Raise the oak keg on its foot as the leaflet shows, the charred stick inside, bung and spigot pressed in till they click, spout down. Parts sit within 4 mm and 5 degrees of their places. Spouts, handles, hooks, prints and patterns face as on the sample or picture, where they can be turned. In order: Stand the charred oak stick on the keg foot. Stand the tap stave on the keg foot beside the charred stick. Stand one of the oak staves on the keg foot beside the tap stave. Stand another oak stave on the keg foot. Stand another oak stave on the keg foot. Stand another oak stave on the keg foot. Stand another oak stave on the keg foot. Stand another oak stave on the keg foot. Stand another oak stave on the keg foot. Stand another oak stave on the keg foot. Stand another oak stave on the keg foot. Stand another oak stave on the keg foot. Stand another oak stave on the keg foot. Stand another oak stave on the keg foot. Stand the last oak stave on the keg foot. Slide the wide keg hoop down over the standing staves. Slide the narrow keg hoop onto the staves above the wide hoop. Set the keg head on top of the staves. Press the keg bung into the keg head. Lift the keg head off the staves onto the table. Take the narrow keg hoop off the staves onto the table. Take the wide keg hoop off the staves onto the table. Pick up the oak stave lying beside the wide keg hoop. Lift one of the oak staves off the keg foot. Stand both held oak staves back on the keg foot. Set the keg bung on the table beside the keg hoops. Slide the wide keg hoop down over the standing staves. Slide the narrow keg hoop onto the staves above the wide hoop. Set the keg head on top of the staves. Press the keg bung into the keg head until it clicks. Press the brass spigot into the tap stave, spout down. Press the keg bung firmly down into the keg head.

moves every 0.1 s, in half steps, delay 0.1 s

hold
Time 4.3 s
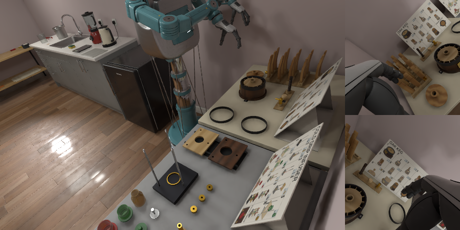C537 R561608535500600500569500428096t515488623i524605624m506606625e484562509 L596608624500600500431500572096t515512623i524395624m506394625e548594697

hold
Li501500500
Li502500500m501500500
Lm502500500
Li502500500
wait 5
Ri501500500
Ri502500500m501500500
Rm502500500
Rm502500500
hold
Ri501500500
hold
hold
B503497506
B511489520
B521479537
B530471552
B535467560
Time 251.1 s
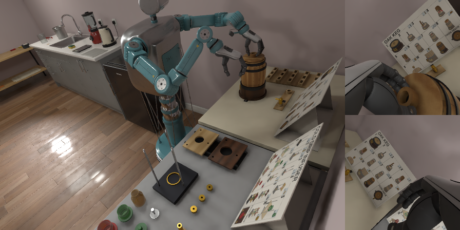C537 R550614463505600494592493460040t515519624i524574625m506575626e470614462 L596631543500600500414500551032t515477624i524431626m507430625e566596627

L500486500
L500490500
hold
hold
hold
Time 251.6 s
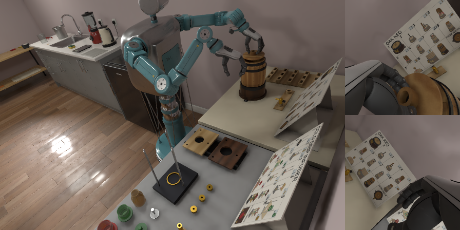C537 R550614463505600494592493460040t515519624i524574625m506575626e470614462 L596628543500600500414500551032t515477624i524431626m507430625e566595627

L504500507500498500500
L506500517500494500500
L511498535500488500500e498492528
L516498550500482500500
L525498568500476500500
L529498581500472500500
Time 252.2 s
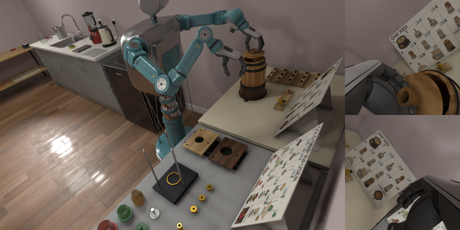C537 R550614462505600495592493460040t515519624i524574625m506575626e470614462 L600628553500600500408500540032t515477624i524431626m507430625e565594635

L531498590500470500500
L532500591500468500500
L529510586500470500500
L527528576500474500500
L522548563500478500500e484504539
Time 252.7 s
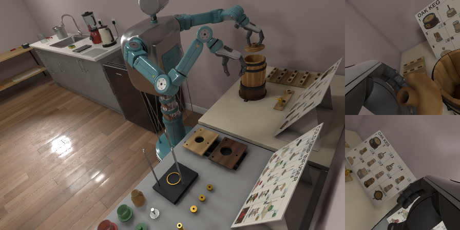C537 R550614463505600495592493460040t515519624i524574625m506575626e470614462 L607630574500600499401500516032t515477624i524431626m507430625e561595649

L516566550501482502500
L512582539502486499500
L511598530502490499500t502485497m500507497
L509608527500492500500
L510610524500492500500
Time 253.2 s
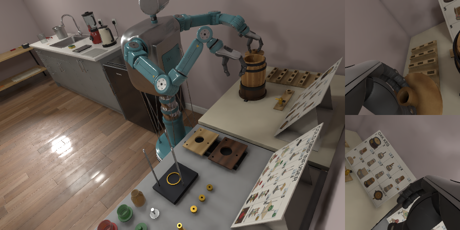C537 R550614462505600494592493460040t515519624i524574625m506575626e470614462 L611651586500600500400500502032t515477624i524431626m507430625e558601654

L509610522500492500500
L507608523500492500500
L506600521500492500500e495530489
L504592518499492498500e496528487
L504574513
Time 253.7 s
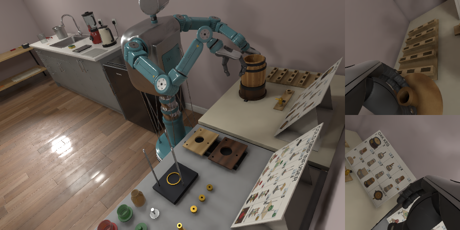C537 R550614463505600494592493460040t515519624i524574625m506575626e470614462 L613682592500600500400500494032t515477624i524431626m507430625e556610652

L502558508500498500500
L502542504
L500530500
L500520500
L500512500
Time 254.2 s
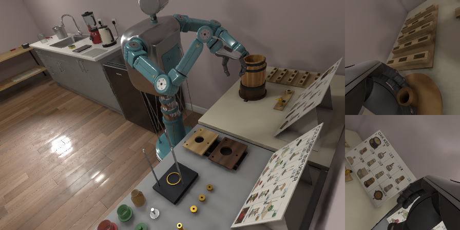C537 R550614462505600494592493460040t515519624i524574625m506575626e470614462 L614692593500600500400500493032t515477624i524431626m507430625e555615650

hold
L500500500
hold
hold
R502502504t500494500i500506500m500506500 Lt501492499i499504499m500503499
R504502507t500490500i500510500m500510500 Lt499500500i500501500m500501500
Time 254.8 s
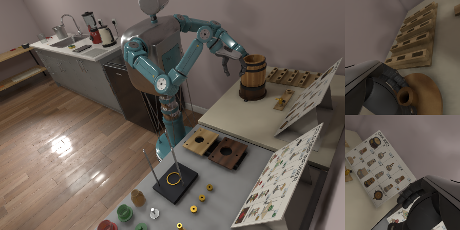C537 R550614463505600494592493460042t515519624i524575625m506576626e470614463 L614694593500600500400500493032t515478624i524431626m507430625e555615649

R508504512502500499500 L500498500t500501500i500499500m500499500
R512508516 Lt500501500i500498500m500498500
R516512523503500501500 L500498500t500501500i500497500m500497500
R520512530504500500500 L500496500t500502500i500497500m500497500
R523514533 L500488500t500508500i500491500m500492500
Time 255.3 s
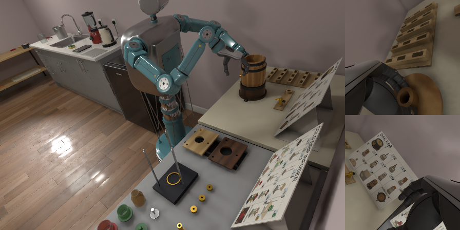C537 R553617468505600497592494460060t515510624i524584625m506584626e473615465 L614693593500600500400500493038t515480625i525428626m507427625e555615650

R525518537504500500500 L500478500t500511500i500488500m500488500
R526518539506500499500 L501454497
R526516539 L499432494498504501500
R526516539504500498500 L498414483497510499500t500502500i499498500
R526518539504500500500 L496404473496516500500e506458517
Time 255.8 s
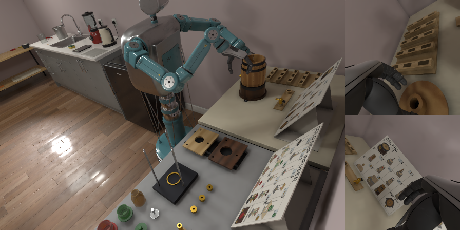C537 R560621478506600501591495460060t515510624i524584625m506584626e478617471 L614679591500600499400500496060t515491625i524416626m507415625e555609653

R524518539506500499500e513498513 L496398464494520501500e507456514
R526516539e511490504 L496398460492524502500
R525516537504500498500e510486502 L495402453492526502500
R526516539506500499500e512488505 L496410451492528502500
R526518539506500499500e513494513 L495422445490532503500
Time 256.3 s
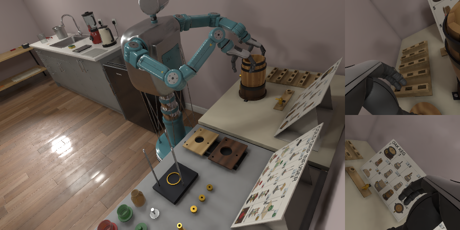C537 R567626489506600505591496460060t515510624i524584625m506584626e482614474 L612653580499600492402500518061t515491625i524416626m507415625e557600655

R525518537504500500500 L493438441488534504500
R526516539504500498500 L494454438488536504500
R526518539505500497500 L494470438488536504500
R526518539506500499500 L497482444490530503500
R526516539504500500500 L497486454493524504500
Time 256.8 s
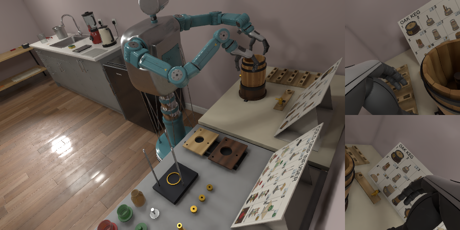C537 R574631500507599510591498459060t515510624i524584625m506584626e486615480 L610641563491598484413500549061t515491625i524416626m507415625e560598649

R526516539504500498500 L498492470495518503500
R526516539505500497500 L497496481496512502500
R526518539 L498498492
R526518539504500500500e517490521
R526518539504500500500e513482513
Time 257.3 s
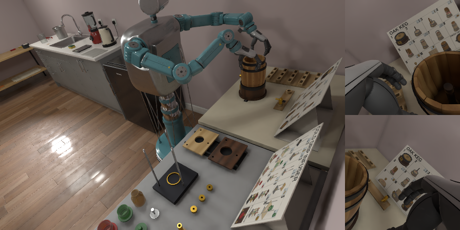C537 R581635510507599514591499459060t515510624i524584625m506584626e491614488 L610640559489598483417500556061t515491625i524416626m507415625e562598646

R525516537506500499500e515480513
R525514537e514480515
R524516535504500498500e514480515
R521512530504500498500e512482516
R516512523504500498500e509488513
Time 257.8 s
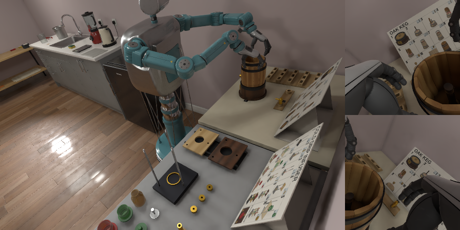C537 R588639519508598518591500459060t515510624i524584625m506584626e495609492 L610640559489598483417500556061t515491625i524416626m507415625e562598646

R511508517e506490508
R505504511502500499500e504492504
Re503494501
R502500499
hold
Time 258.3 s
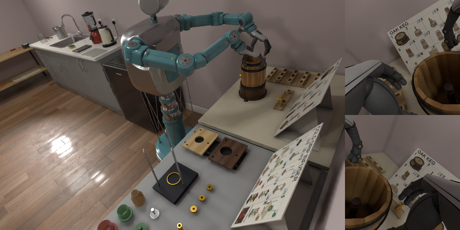C537 R589640521509598519591500459060t515510624i524584625m506584626e496607493 L610640559489598483417500556061t515491625i524416626m507415625e562598646

hold
R502500508 L498500496
R505500515e506490508 L494500492
R510500520e510484511 L491502487
R510500520e512482514 L491500482
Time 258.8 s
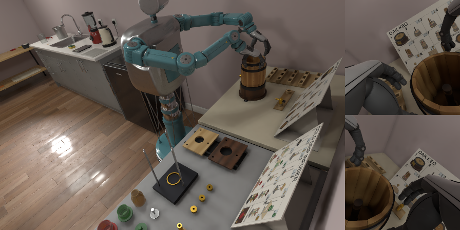C537 R590640524509598519591500459060t515510624i524584625m506584626e497605495 L609640558489598483417500556061t515491625i524416626m507415625e562599645

R509500518e510484515 L491500482
R507500514e508486512 L491498487
R506500513e507488510 L492502488
R505500511e508488507 L495500489
R504500509t503501500 L496500491t503498500m500501500
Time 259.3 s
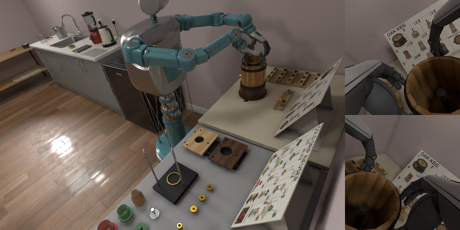C537 R592640527508598518591500459062t511508624i523585625m506584626e499601497 L607640555489598483417500555062t511492624i523415626m507415625e562599643

Rt505501501 Lt504489500i500504500m499505500
Rt506502501 Lt505479498i500509499m499510499
Rt507503501i501499501 Lt506472496i500513499m499512498
Rt508504501 Lt506480498i500510499m500506499
Rt505509500i501495500m500496499 Li500511499m500505499
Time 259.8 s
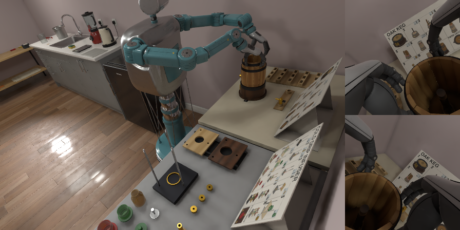C537 R592640527508598518591500459064t511507624i523586626m506584626e499601497 L607640555489598483417500555037t509475623i523419625m506427624e563599643

R502500508502498499500t505521498i500489499m500490498 Lt506495500i501510499m500503500
R503500510t506536494i499481498m500483496 L492500493498500501500t506498501i501508500m500502501
R504498512502498499500t507538492i499480497m500485496 L491498491t506500501i501506500m500499501
R504496513502496499500t508523496i500487499m500494499e504486504 L490496489498498501500t506501501i501504500
R505494515502494499500t509512498i500486498m500493500e504482503 L489496487498498501500t507500500m500498501
